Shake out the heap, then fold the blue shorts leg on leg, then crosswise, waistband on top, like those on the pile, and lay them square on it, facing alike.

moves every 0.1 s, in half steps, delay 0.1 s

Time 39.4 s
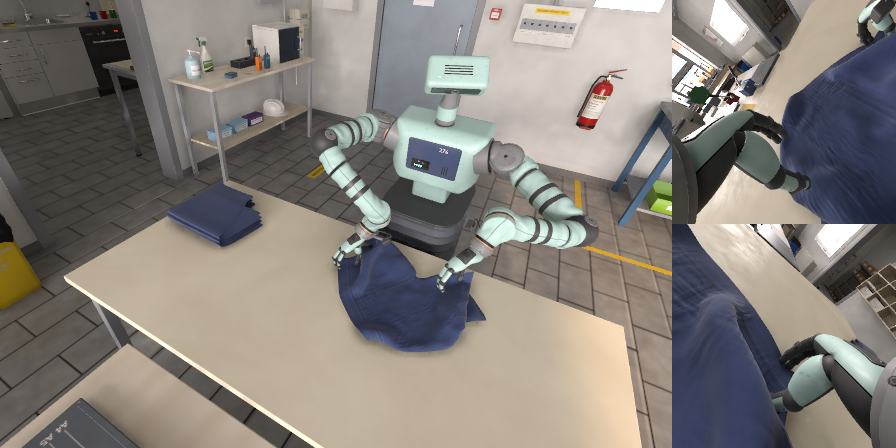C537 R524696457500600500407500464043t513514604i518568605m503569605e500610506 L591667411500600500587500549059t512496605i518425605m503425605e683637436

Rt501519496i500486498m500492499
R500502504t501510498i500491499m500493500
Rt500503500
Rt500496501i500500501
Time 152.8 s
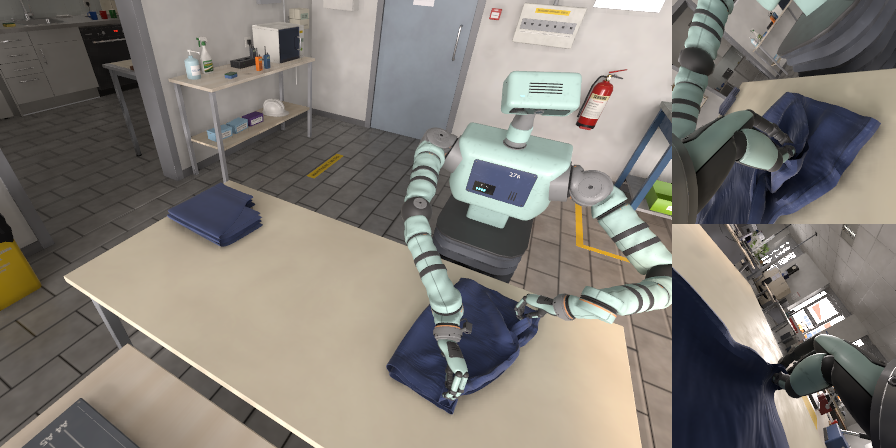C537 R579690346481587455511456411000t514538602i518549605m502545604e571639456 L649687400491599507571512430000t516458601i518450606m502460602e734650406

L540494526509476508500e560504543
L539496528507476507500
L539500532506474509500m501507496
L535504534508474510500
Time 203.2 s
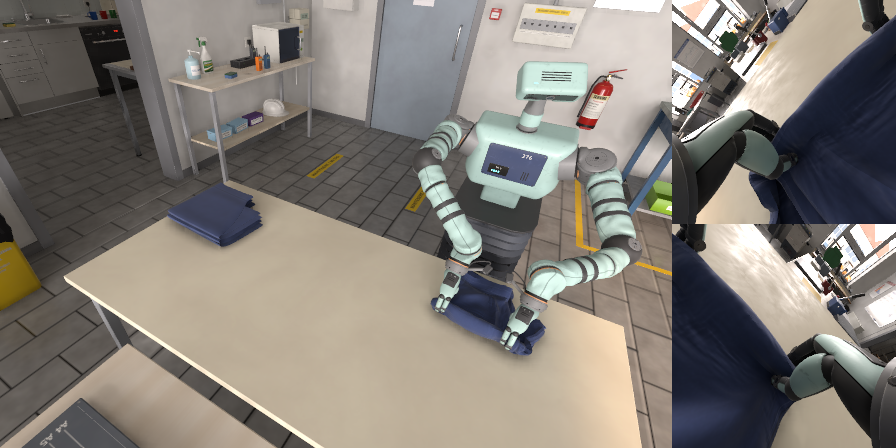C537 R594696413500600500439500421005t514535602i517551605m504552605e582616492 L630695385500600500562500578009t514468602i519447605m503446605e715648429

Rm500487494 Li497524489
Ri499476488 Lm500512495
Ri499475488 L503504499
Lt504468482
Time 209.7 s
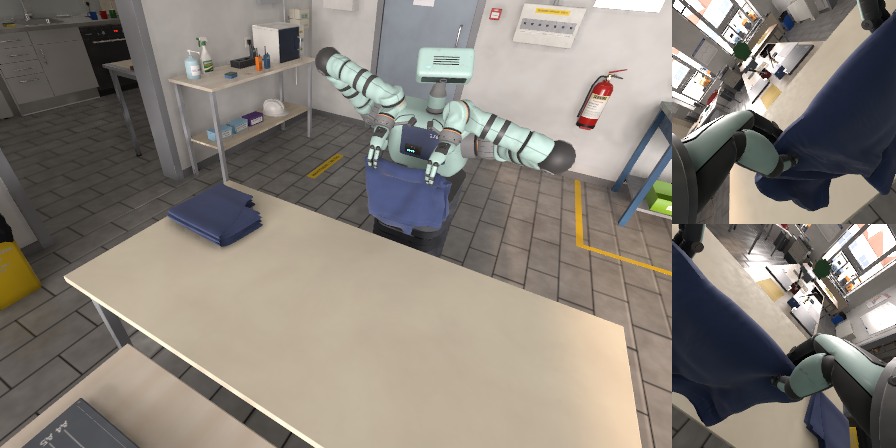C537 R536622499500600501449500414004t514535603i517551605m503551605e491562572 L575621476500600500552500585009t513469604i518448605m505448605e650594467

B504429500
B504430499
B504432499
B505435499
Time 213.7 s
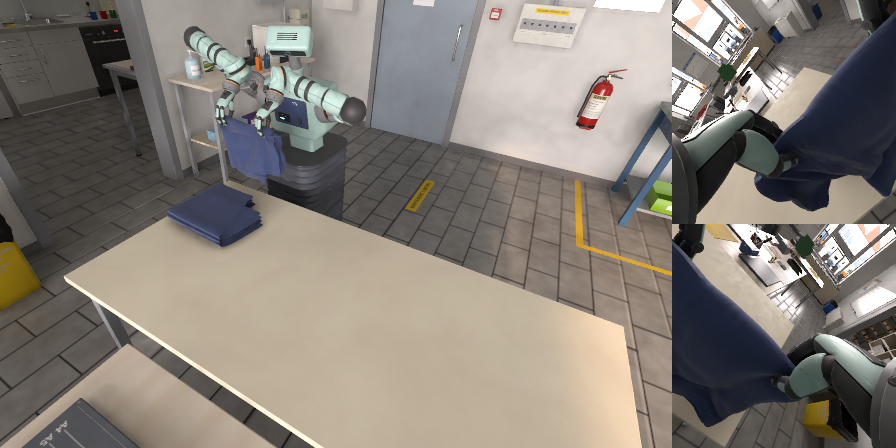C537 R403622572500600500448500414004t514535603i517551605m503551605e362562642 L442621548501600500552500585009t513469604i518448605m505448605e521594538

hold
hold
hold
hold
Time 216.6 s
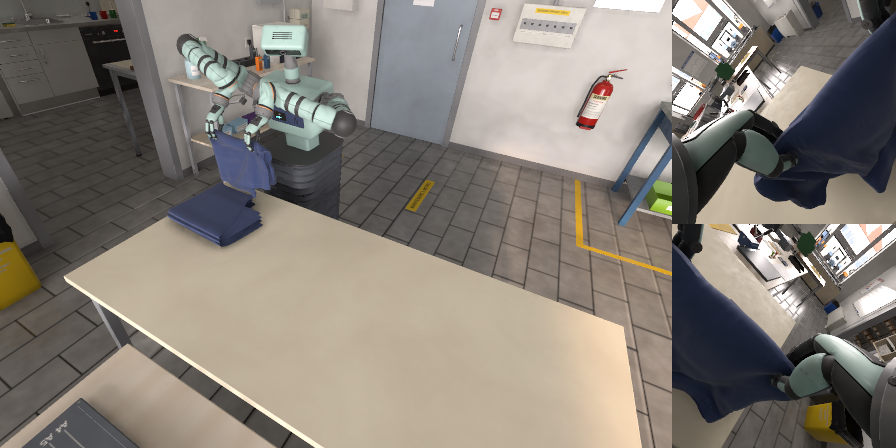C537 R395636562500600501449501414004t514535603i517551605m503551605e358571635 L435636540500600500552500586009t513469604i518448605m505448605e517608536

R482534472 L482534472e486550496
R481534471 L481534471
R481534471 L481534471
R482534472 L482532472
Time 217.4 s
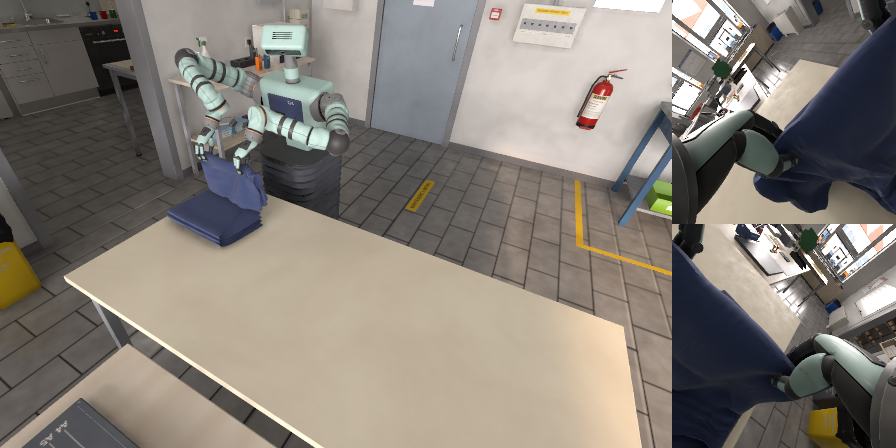C537 R387653548500600501449501414004t515535603i517551605m503551605e357583625 L426653525500600500552500586009t513469603i518448605m505448605e511624536

R481532471 L482532472
R481532471 L481532471
R481532471 L480530468
R480532468 L482530469
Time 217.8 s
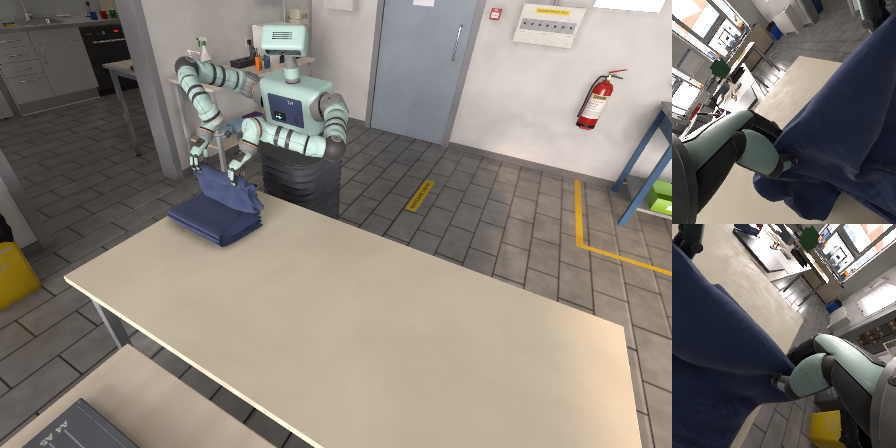C537 R383661541500600501449501414004t515535603i517551605m503551605e358589621 L422661518500600500552500585009t513469603i518448605m505448605e508629536

R480530468 L482530469
R480528468 L480528468
R478528467 L478528467
R478528467 L478528467
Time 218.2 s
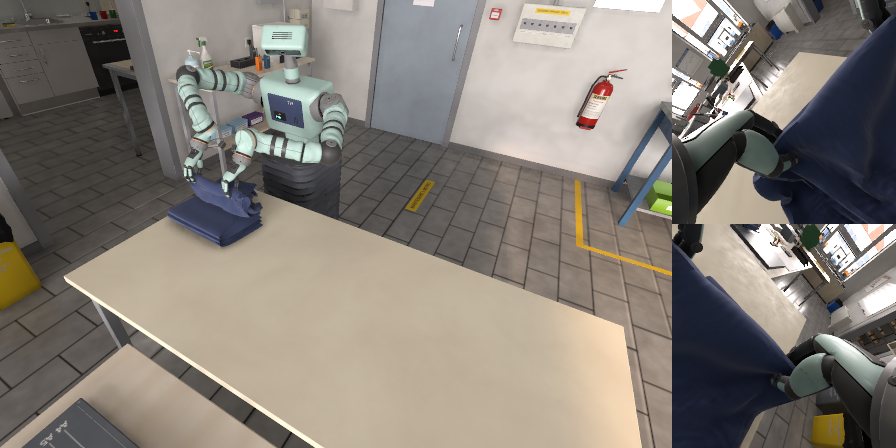C537 R378668533500600501449501414004t515535603i517551605m503551605e360597616 L418668510500600500552500586009t513469603i518448605m505448605e503634537

R478526467 L478526467
R478524467 L478524467
R478524467 L478522464
R478522464 L478522464
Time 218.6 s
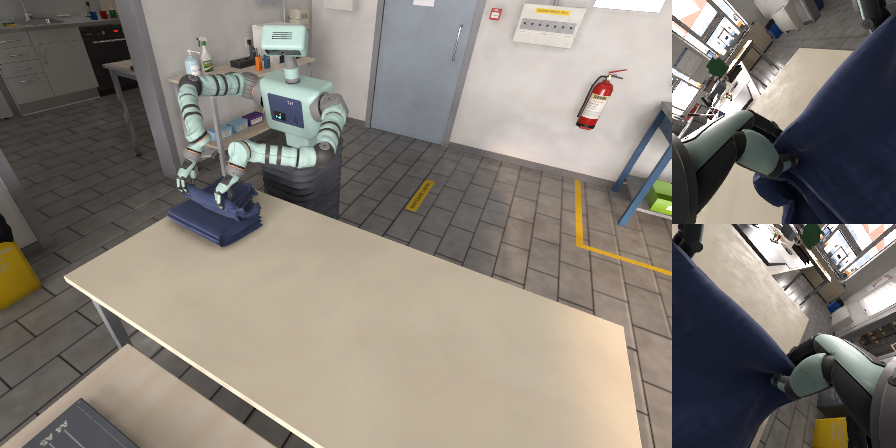C537 R373675525501600501449501414004t515535603i517551605m503551605e363605611 L412675502500600500552500586009t513469603i518448605m505448605e497636539

R478520464 L478520467
R482516472 L482516472
R487510480 L487510480
hold
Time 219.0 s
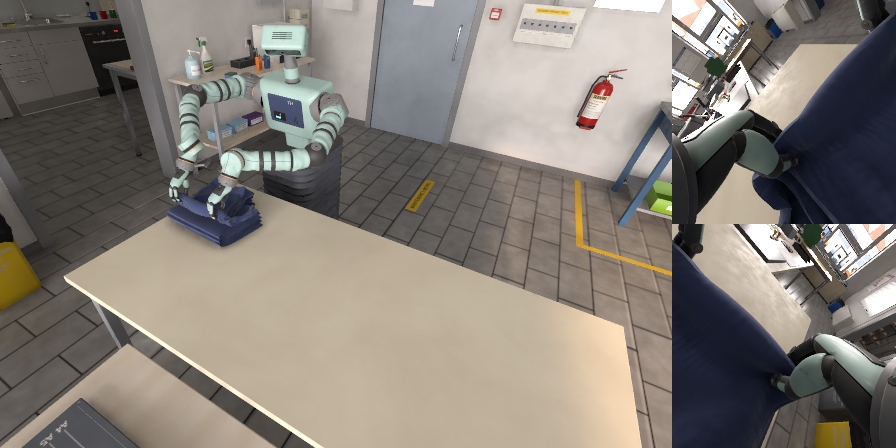C537 R368680518501600501449501414004t515535603i517551605m503551605e368612607 L408680495500600500552500586009t513469603i518448605m505448605e490637541

R500498500
R501496503
R501496503499500502500
hold
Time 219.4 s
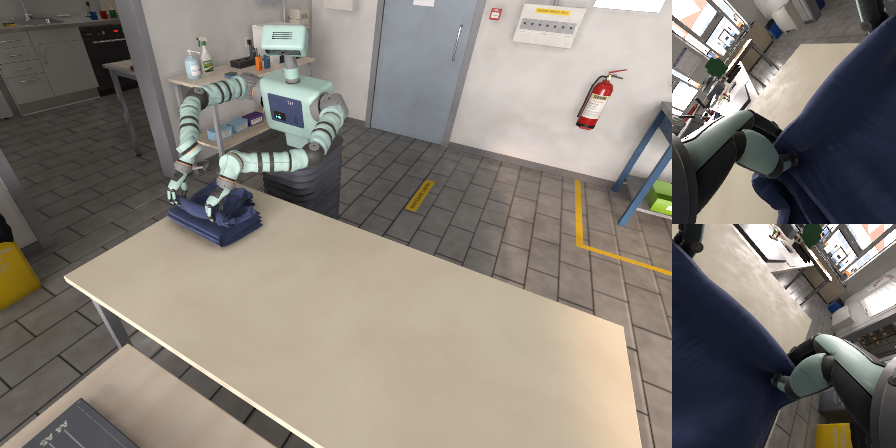C537 R368680517500600500449500414004t514535603i517551605m503551605e368612607 L408680494500600500552500585009t513469603i518448605m505448605e490637541

L500498500t504467482i498523489m499512495
R499496502t502524488i499480491m500490496 L498498499t503473487i499519492m499509496
R497496501t500506498i500492498m500497499 L498498499t502477490i498516494m500508497
R497496501t498492501i499501500m500502500 L498496499t502483494i497512496m500506498
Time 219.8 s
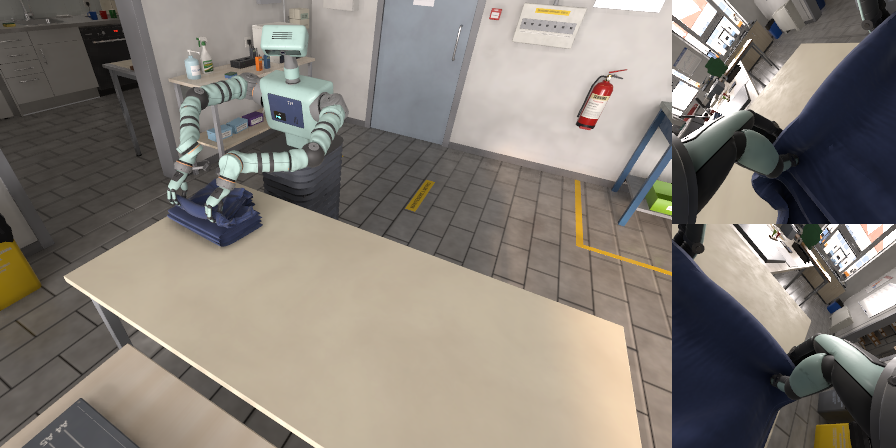C537 R368680516500600500449500414004t515534603i520550605m503551605e368612607 L407680493500600500552500586009t513470604i520449605m503448605e489637541

R497496501t497493501m500501500 L498496499500502500500t500494498i497504499m500502499
R498496499t497489501i498506500m500505500 L497496498t500506500i500497500m500497500
R500496500t498493501i499503500m500503500 L497494498t500504500i500499500m500499500
R500494500t499490500i499507499m500506500 L498494499t500508500i500494500m500495500
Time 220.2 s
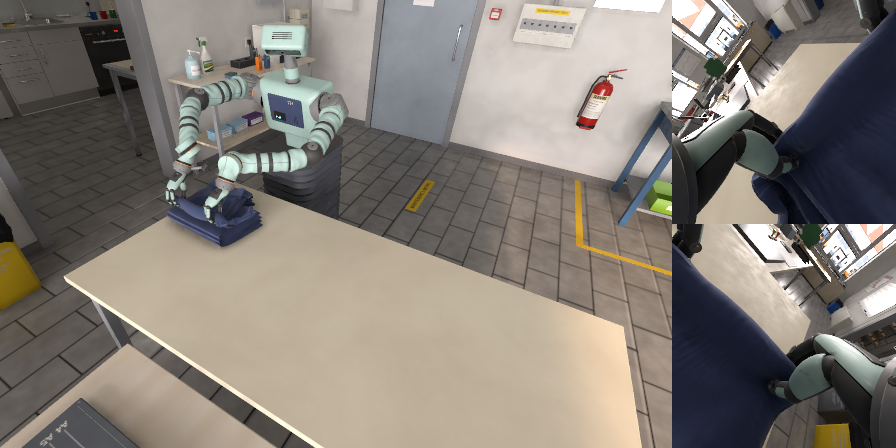C537 R367680516500600500449500414018t513524604i518554606m503554605e369613607 L406680493500600500552500585016t512475604i518446605m503445606e488637541

R498494499t500496500i500503500m500502500 L498494499t500504500i500497500m500498500
R498494499t500496500i500505500m500505500 L498494499t500508499i500492499m500493499
R498494499t501500500i501502500m500502500 L498494499t500503500i500498500m500498500
Rt501497500i501504500m500506500 L498494499t500505500i500495500m500494500
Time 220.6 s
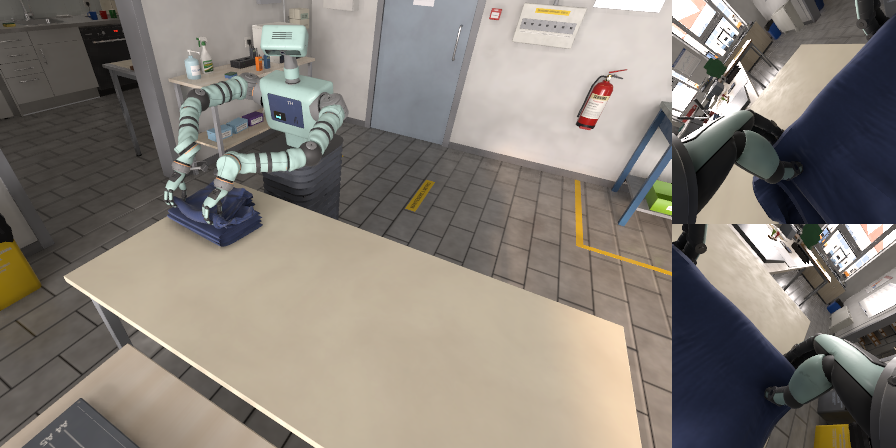C537 R366680515500600500449500414029t512518605i517560605m503559605e370613606 L406680492500600500552500585028t512481604i518440605m503441605e487636541

R499496502t501499500i500502500m500502500 L499494497t500502500i500498500m500497500
R498494499t500494500i500505500m500506500 L501494498t500505500i500495500m500495500
R498494499t500498500i500502500m500502500 L500494500t500502500i500498500m500498500
R498494499t500494500i500506500m500506500 L498494499t500505500i500495500m500495500
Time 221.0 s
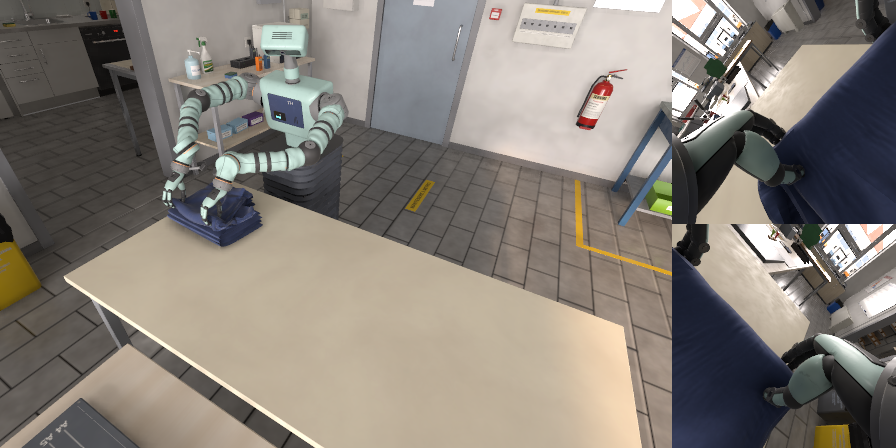C537 R366679514500600500449500414036t513515605i518564605m503564605e370614606 L405679491500600500552500585037t512485604i518436605m503436605e486636541

L498494499
R499496502t500496500
hold
hold
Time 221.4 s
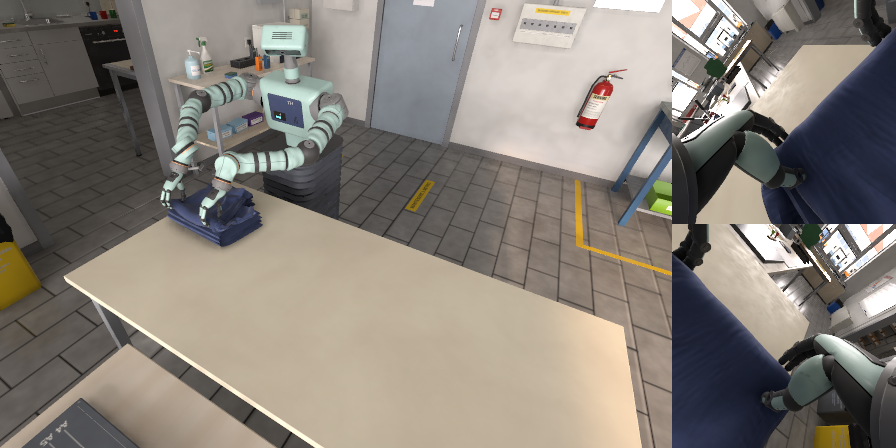C537 R365679513500600500449500414045t513511605i518568605m503568605e371614605 L405679490500600500552500585044t512489604i518432605m503432605e485635542

hold
R501482506t500497500i500503500m500503500 L502482504t501503500i500497500m500497500
R503464507i500502500m500502500 L502464504500498500500i500498500m500498500
R505446508t500495500i500504500m500505500 L503444507t500505500i500495500m500495500
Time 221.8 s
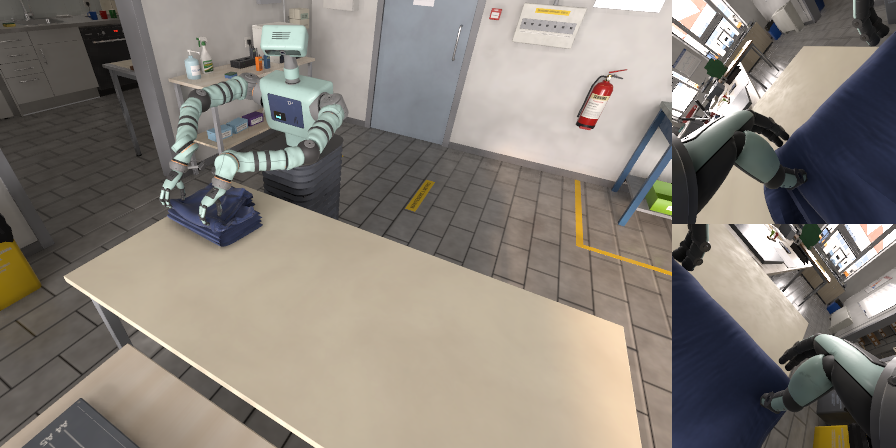C537 R366676513500600500449500414049t512509605i518570605m503570605e370612606 L405676490500600500552500585048t513491604i518430605m503430605e486634541

R503432509t500498500i500502500m500502500 L505430510t500502500i500498500m500499500
R506426513t500496500i500503500m500503500 L507426512t500504500i500496500m500497500
R509428515i500502500 L509428513i500498500
R512432522t500498500i500502500 L513432520
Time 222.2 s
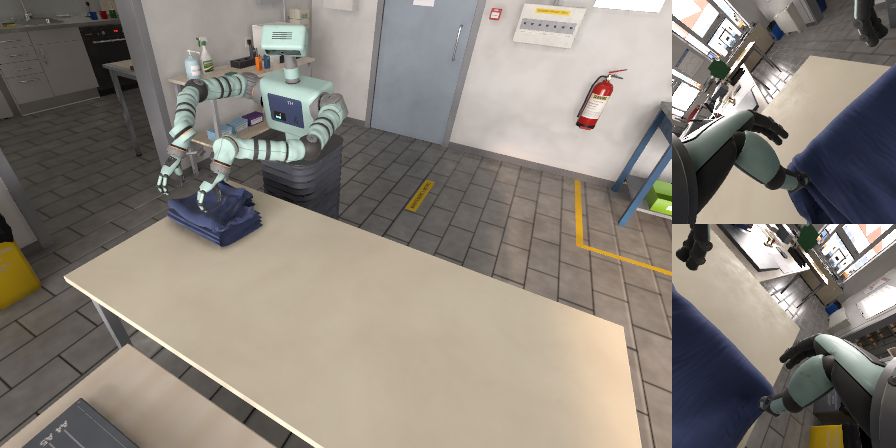C537 R367661515500600500449500414056t512505605i518573605m503573605e368601608 L406661492500600500552500586055t513495604i518426605m503427605e488628539

R517436530 L517434530
R522440540 L523440538
R526446545 L526446545e530476491
R528450549 L530452550
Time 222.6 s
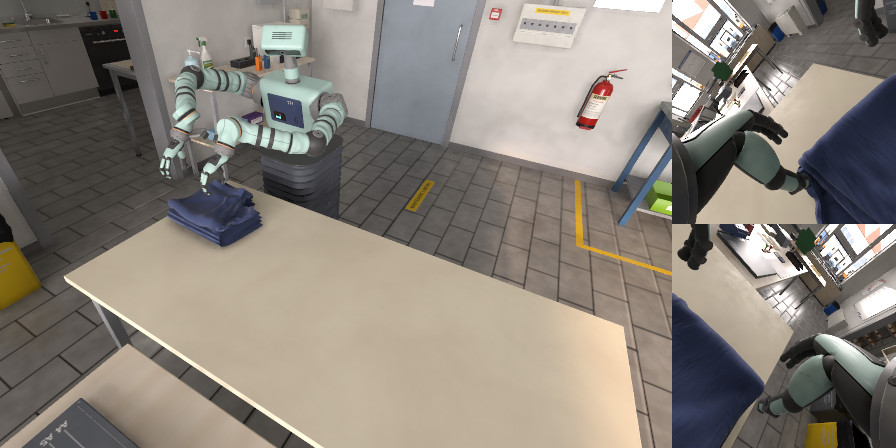C537 R371648523499600500449499414057t512505605i518574605m503574605e364590615 L411648499500600499552501586057t513496604i518426605m503426605e494623537

R530456553 L531456551
R532460554 L532460554
R534464555 L531462556
R533466557 L533466557
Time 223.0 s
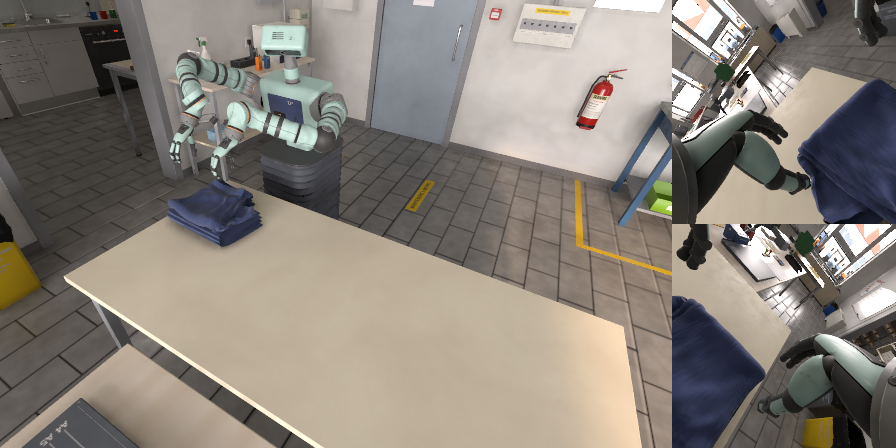C537 R378640534499600499449499414057t512505605i518574605m503574605e361581623 L418639511500600499552501586057t513496604i518426605m503426605e501618535

R534468558 L534468558
R536470559 L534470558
R536472559 L535474560503500499500
R536476559501500498500 L535476560
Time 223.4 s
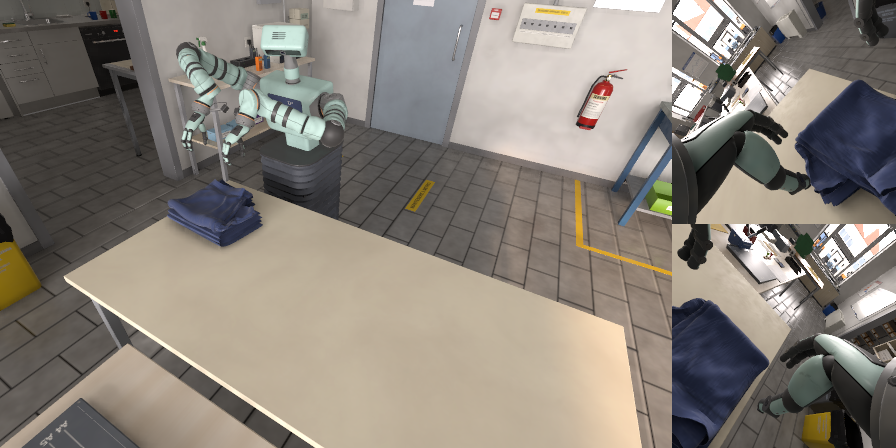C537 R385633547499600499449499414057t512505605i518574605m503574605e359573630 L425633523500600499552501586057t513496604i518426605m503426605e509612535

R537480562 L535478560
R537482562 L537482562
R534486558 L535484560
R529490547 L528488549
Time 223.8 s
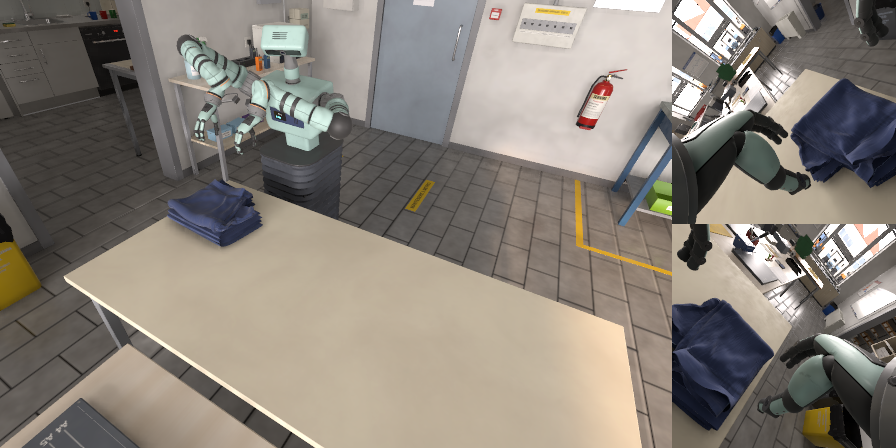C537 R393630560500600499449499414057t512505605i518574605m503574605e359568637 L433630536499600499552501586057t513496604i518426605m503426605e515604536

R522492536 L519494536
R511496519 L510498521
R503498507 L503498507
hold
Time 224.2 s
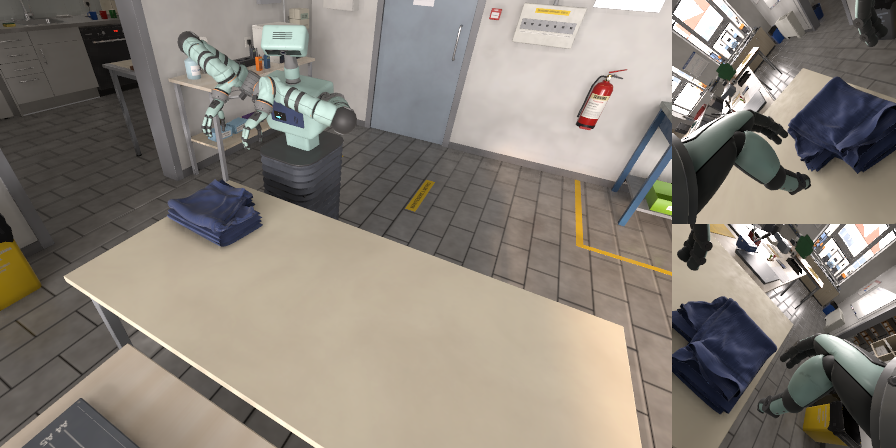C537 R396629564500600500449500414057t512505605i518574605m503574605e359567639 L436629541500600500552500586057t513496604i518426605m503426605e517602537

hold
hold
hold
R498504496500498500500t500502500i500498500m500499500 L497504498500502500500t500498500i500501500m500501500e495518497
R493512488500496500500t501509500i500494500m501497500 L488512492500504500500t500496500i500503500m500503500e490532494
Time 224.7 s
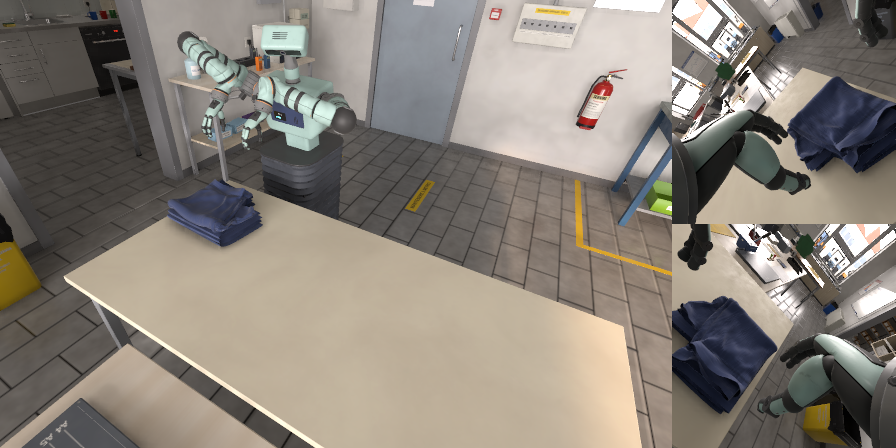C537 R396630564500600500450500414057t512505605i518574605m503574605e359567638 L435629541500600500552500585057t513496604i518426605m503426605e516603536

R487522482500494500500t500504500i500496500m500496500 L483522486500506500500t500495500m500501500
R485530479500492500500t501510500i500493500m500496500 L478530483500508500500t501485499i500509499m500505499
R485532479500492500500t500501500i500498500m500498500 L476530482499508502500t500495500i500504500m500504500
R487532480499492502500t500504500i500495500m500495500 L478530483499508502500t500493500i500504500m500503500
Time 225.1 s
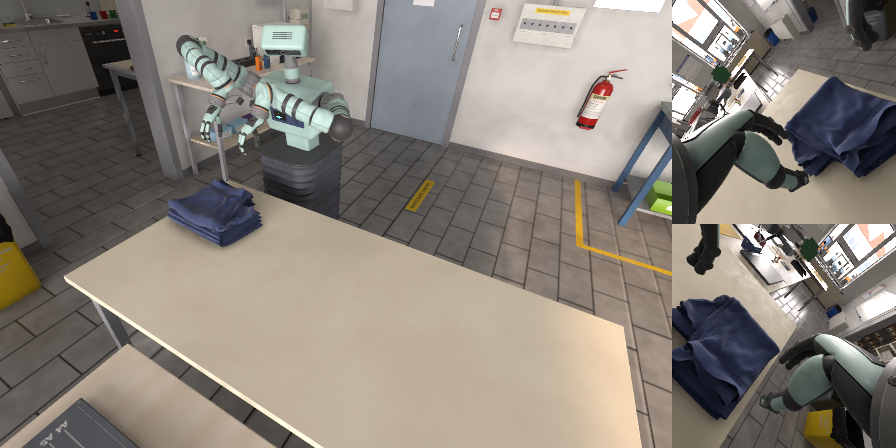C537 R393635559500600500454500411045t513512605i518568605m503570605e357572635 L431635537500600501556499583043t513487604i518432605m503430605e513611535

R487532480497492501500m500495500 L478532486497508501500t501484497i500511499m500508499
R486532481498492499500t500504500i500495500m500495500 L478534486497508501500t500497500i500505500m500504500
R487534482500492500500t500504500i500496500m500495500 L478536486500508500500i500504500m500505500
R487536482500494500500t500507499i500495499m500497499 L480536487500508500500t499502501i500501500m500501500
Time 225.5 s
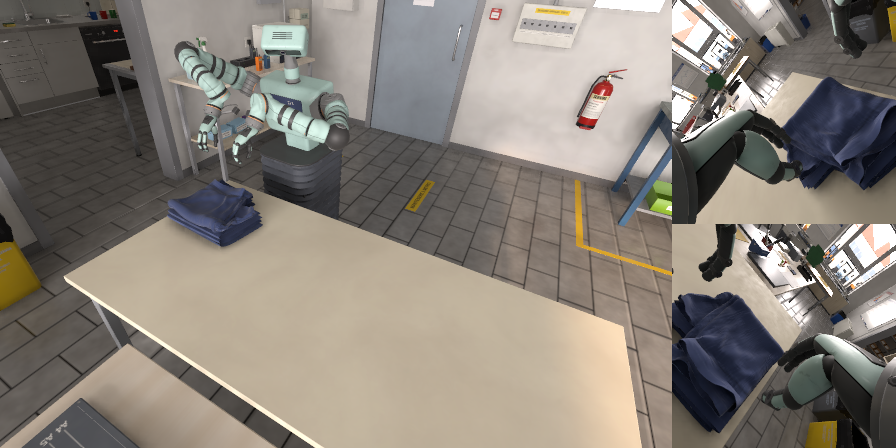C537 R390643555500600500460500409037t513515605i518564605m503565605e355577632 L426643533500600500561500579027t514478603i518440605m503436605e511619535

R489536484500494500500t500501500i500498500m500498500 L479536489499508502500t500488497i500508498m500504499
R489536484500492500500t500504500i500495500m500495500 L480536490499506502500t500498500i500504500m500504500
R491536485498492499500t500503500 L481536493500506500500t500500501m500504501
R491536485497494501500t500504500i500495500m500495500 L479536491500508500500t500502502i500501502m500503501
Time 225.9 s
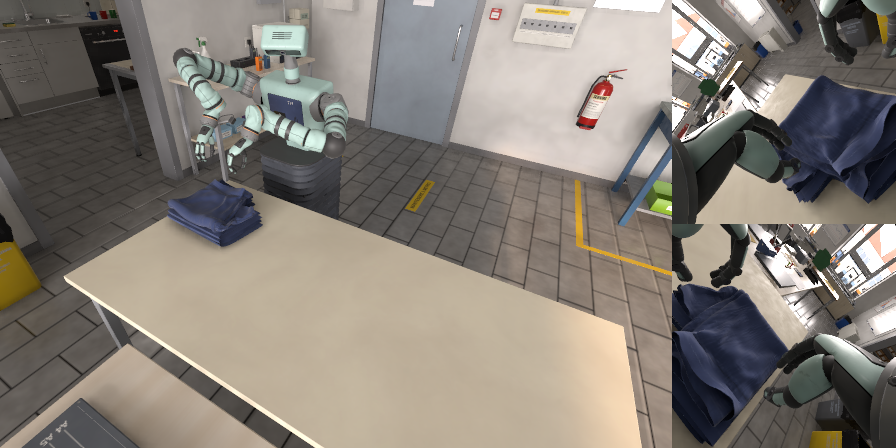C537 R387652550500600501465501406029t513519605i518559605m503560605e354583629 L421652530500600500565500576020t513474603i518444604m503440605e508627536

R490536486499494502500t499505500i500496500m500495500 L479536491499508502500i500503501m500504500
R490536486500492500500i500495500m500495500 L478536493499506502500t500497500i500504500m500505500
R491538487500494500500t500504500m500495500 L480536494500506500500t500497500i500504500m500505500
R493540488498494499500t500504499i500497499m500498499 L483538496500506500500t500496500i500503500m500505500
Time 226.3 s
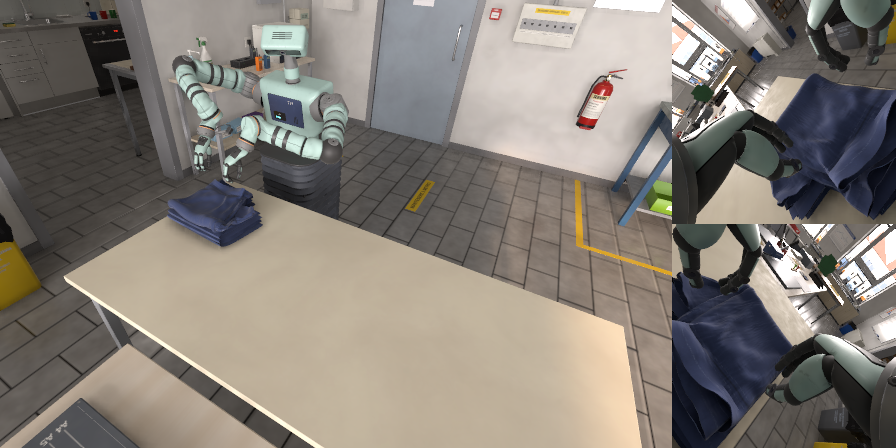C537 R385661546500600500470500405018t512524605i518554605m503554605e353590626 L416661528500600500570500572017t513475604i518446605m503444605e505633537

R494540491t502516495i500490497m500495498 L488540497499504502500t500495499i500504499m500501499
R498540496500498500500t500501500i501500500m500499500 L491542499499504502500t501486496i500510497m500504498
R502540504t501508497i500495498m500497499 L500540504t500498499i500502499m500501499
R507540512t499494502i500504502m500500501 L506540513t500494498i500504499m500503500
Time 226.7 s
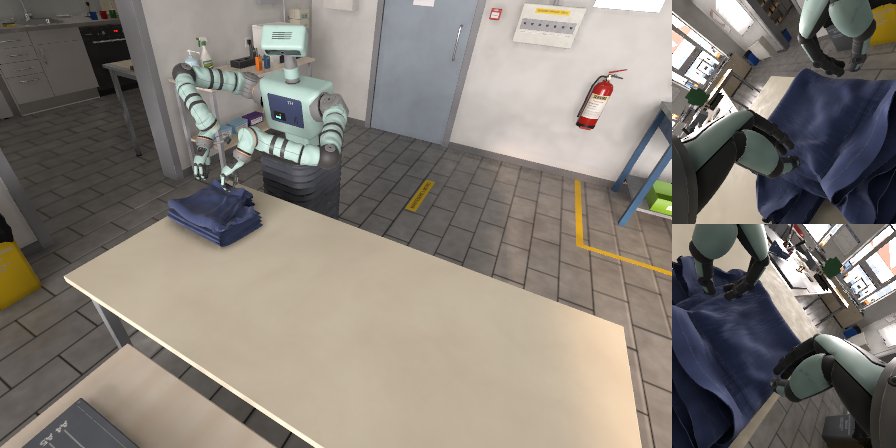C537 R384671544500600500472500404005t513532603i518548604m503551604e353596623 L414671527500600500572500569003t513467603i518453604m503448604e505639539

R512536522t500502500i499498500m500499500 L512534522t499507502i500495501m500500501
R517528530t501510497i499494498m500497499 L517528530i500496501
R521520535t500497501i500502500m500501500 L521520535
R523514538m500501501 L524514537
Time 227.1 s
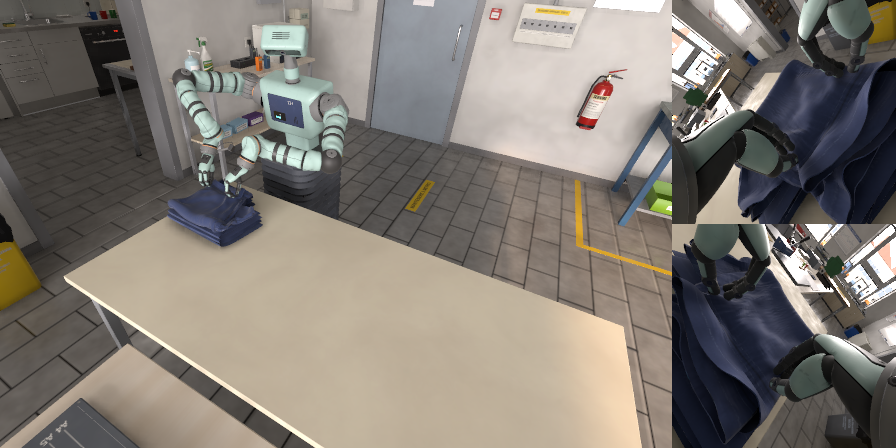C537 R387679549500600500472500404000t514536602i517546603m503549604e352599623 L416679532499600500572501569008t513471604i518450605m503449605e508644540

R520508532 L520508532
R514504523i500502501 L514504523
R506502513500498500500
L501498506
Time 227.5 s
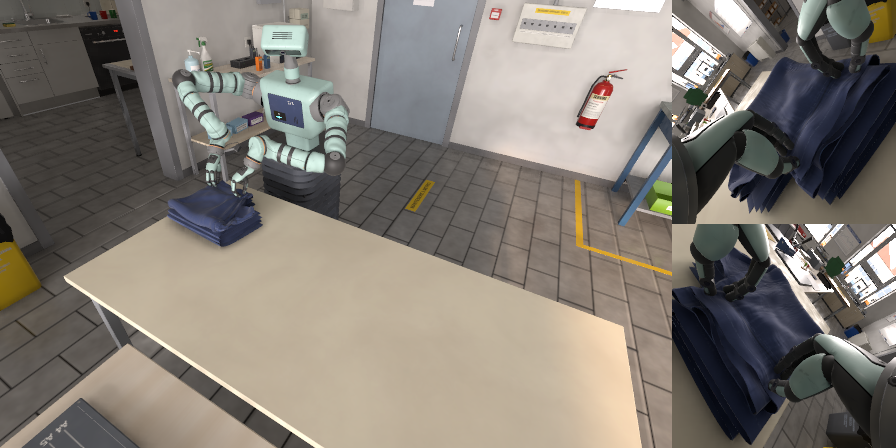C537 R390681555500600500472500404010t513528604i518551605m503551605e351600624 L420681537499600500572501569010t513472604i518449605m503449605e511646541

R501498503500500500500
hold
hold
R502498504 L502498504
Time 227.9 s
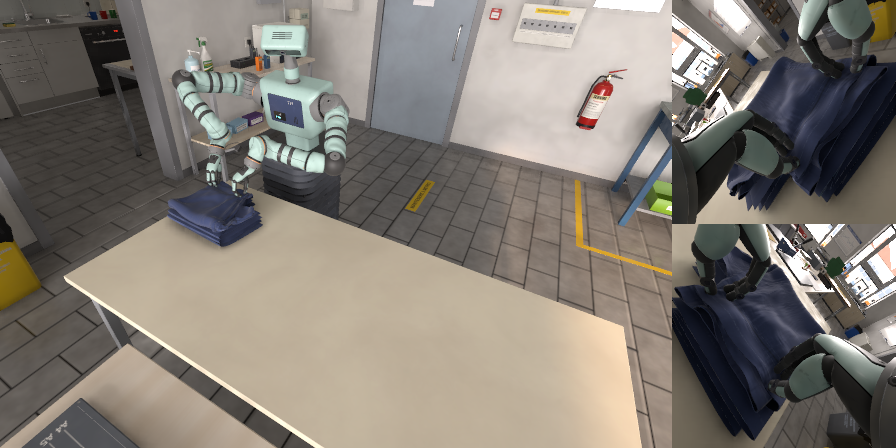C537 R390681555500600500473500404010t513528604i517551605m503551605e351600624 L420681538499600500572500569010t513472604i518449605m503449605e510645541

L504500505
R504500505 L504502505
R503502507 L503500507
R503502507 L503500507
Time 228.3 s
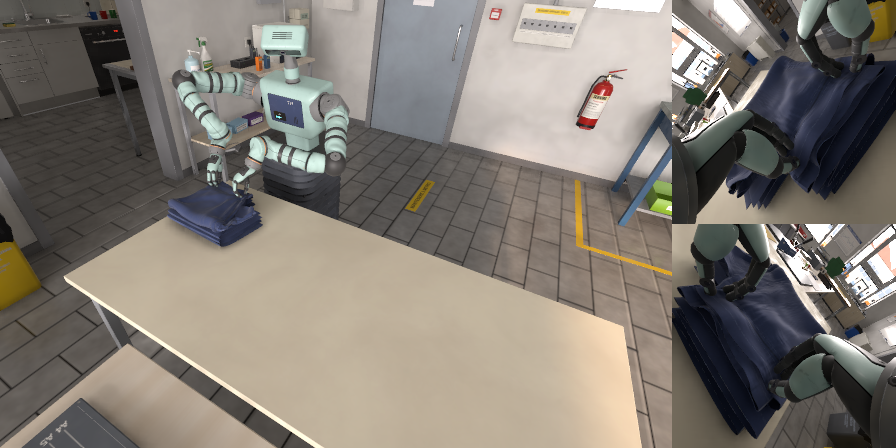C537 R391682556500600500473500404010t513528604i517551605m503551605e351600624 L420682538499600500572500569010t513472604i518449605m503449605e511646541

R503500507 L503500507
R503500507 L503500507
R504502505 L504500505
R504502505t499499501 L504500505
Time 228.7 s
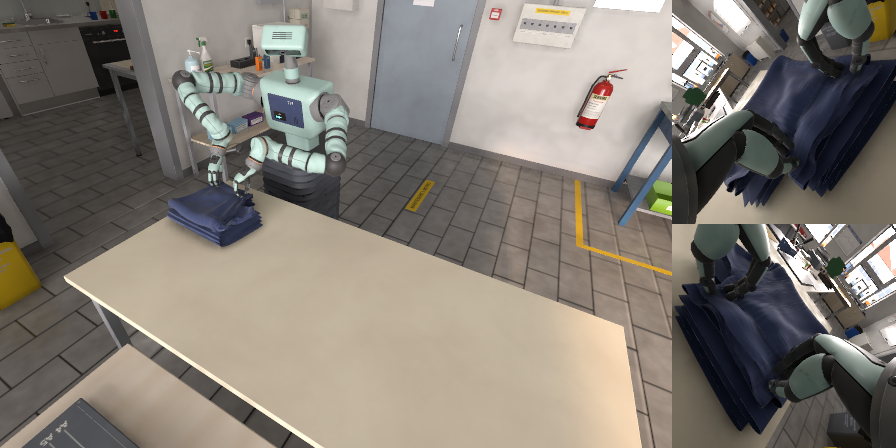C537 R391683557500600500473500404010t513528604i517551605m503551605e351601624 L421682539499600500572500569011t513472604i518449605m503449605e511646541

R501502506
L502500504
R502500504 Li500500501
hold
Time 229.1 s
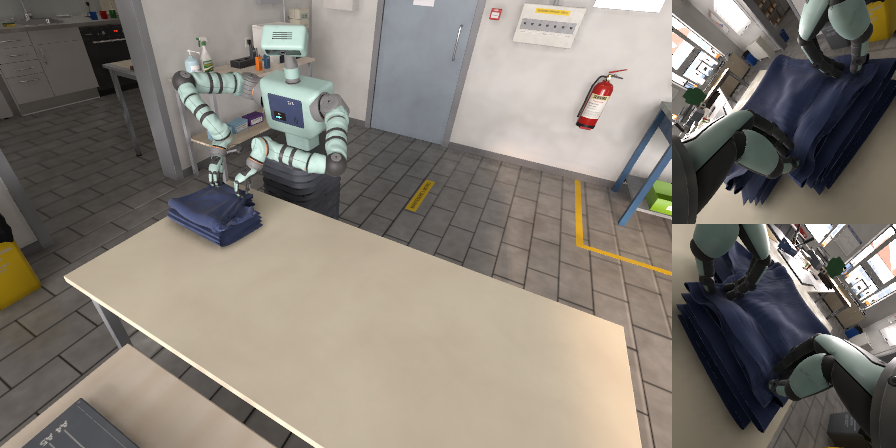C537 R392683557500600500473500404010t513529605i517551605m503551605e351601624 L421683540499600500572500569011t513472604i518449605m503449605e512647541

R501500503 Lm500501501
Rt500498500 L501500503i500501500
R501502503i501500500
Rt500497500
R501500503 Lt501500501i500501499
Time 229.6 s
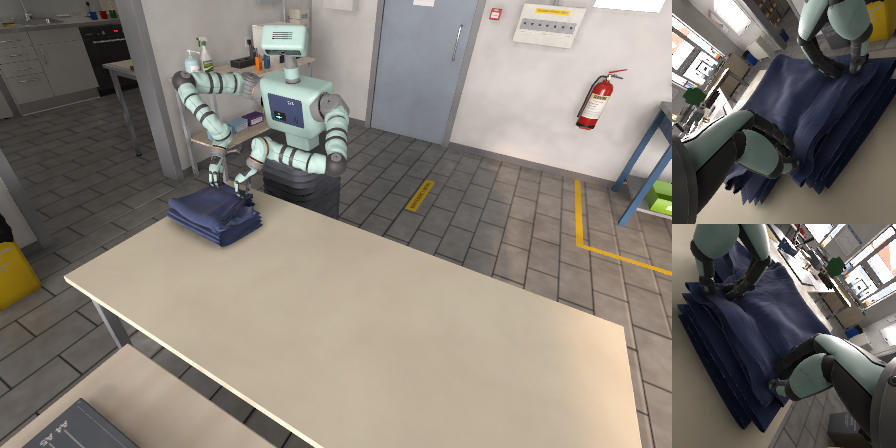C537 R392683557500600500473500404010t513529604i518551605m503551605e351601624 L421683540499600500572500569010t513472604i518449606m503449606e512647541

hold
hold
R501492503 L501492503t500501500m501500499
R501482503t499496501i500501501m500502500 L501482503t500502500i500499500m501498499
R501472503 L500472500i500498500
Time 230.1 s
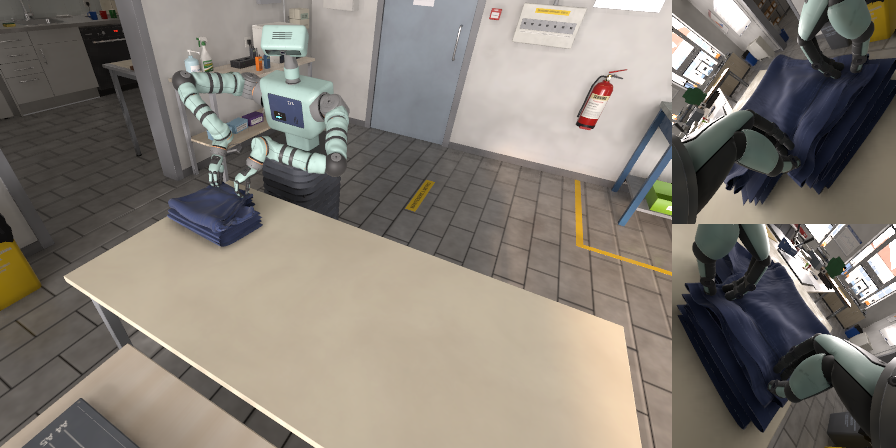C537 R392682557500600500473500404012t513527604i518551605m503551605e351600624 L421682540499600500572500569010t513473605i518450605m504449605e511646541

R502462504t500496500i499503500m500503500 L500464500499498497500m500498500
R502460504t500498500m500503500 L501460503t500503499i500496500m499497500
R501460503t501500499m500501500 L502460504500500500500t500502499i500498500
R501460503t500497500i500505500m500505500 L502460504t500506499i500494500m499494500
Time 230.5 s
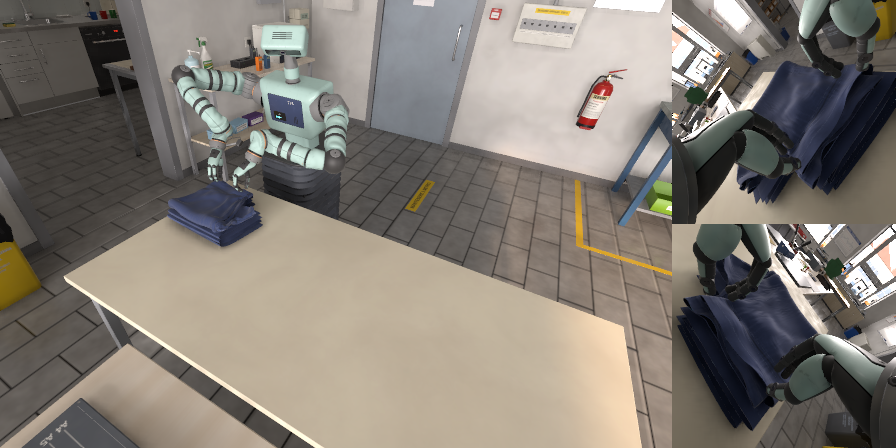C537 R392674558500600500473500404018t512524605i517554605m503554605e351595626 L421674540500600500572500570016t513475604i518446605m503446605e510641539

R502460504t500499500i500502500m500502500 L502460504t500503500i500498500m500497500
R502460504t500493500i500507500m500507500 L502460504t500507500i500493500m500493500
R501460506500502500500t500498500i500502500m500502500 L504458505500498500500t500503500i500497500m500498500
R503462507500504500500t500493500i500507500m500506500 L509460504500496500500t500508500i500492500m500493500
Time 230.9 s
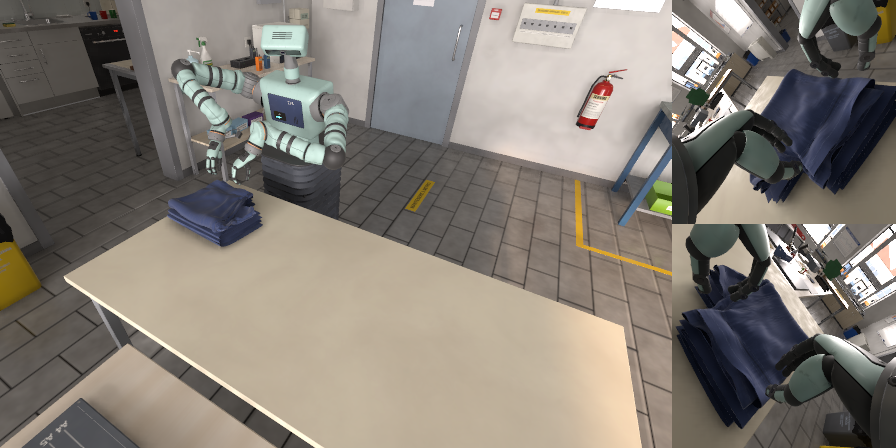C537 R392666558500600500472500404027t512520605i518559605m503559605e351589629 L422666540500600500571500570027t513481604i518441605m503440605e510636538

R502462508500506500500t500499500i500501500m500501500 L512462500500496500500t500503500i500498500m500498500
R502462508500506500500t500493500i500506500m500506500 L514464500500494500500t500507500i500493500m500493500
R501464510502506501500t500499500i500501500m500501500 L516464501500492500500t500502500i500498500m500498500
R501464510502508501500t500493500i500506500m500506500 L516464501500492500500t500507500i500493500m500493500
